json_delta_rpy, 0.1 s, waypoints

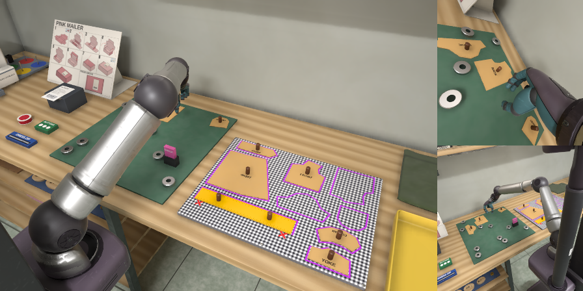R 719 132 83, 0 0 -100, 82 58 0, 31, tips 15 24 124, 24 70 126, 6 70 125, -10 40 66, -21 39 59. Base. Camera -184 -519 746, 70 36 -61, 45 -89 -1

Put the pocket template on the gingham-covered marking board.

{"arm": {"position": {"x": 0.4, "y": -0.5, "z": -0.3}, "rotation": {"roll": 0.4, "pitch": -0.3, "yaw": -0.4}, "thumb": {"thumb_x": -0.2, "thumb_y": -0.4, "thumb_z": -0.1}, "index": {"index_x": 0.0, "index_y": 0.2, "index_z": 0.0}, "middle": {"middle_x": -0.5, "middle_y": 0.1, "middle_z": 0.7}, "ring": {"ring_x": -0.1, "ring_y": -0.3, "ring_z": -0.3}, "little": {"little_x": 0.3, "little_y": 0.0, "little_z": 0.0}}, "base": {"forward": 12.9, "left": -26.7, "turn_left": 0.0}}
